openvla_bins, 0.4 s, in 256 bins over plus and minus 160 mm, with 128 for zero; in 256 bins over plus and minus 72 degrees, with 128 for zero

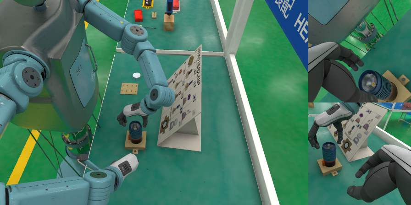R -107 207 781, -26 28 92, 85 -39 36, 12, tips 16 28 124, 15 66 125, 6 43 74. L -80 85 950, -2 66 75, 99 12 -7, 65, tips 15 -6 125, 24 -86 126, 6 -86 125. Base. Camera 904, 1 -67 -75

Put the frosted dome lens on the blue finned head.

128 128 128 128 128 128 31 128 128 128 128 128 128 128 128 128 128 126 125 128 128 128 171 128 128 128 128 127 128 128 130 127 128 128 128
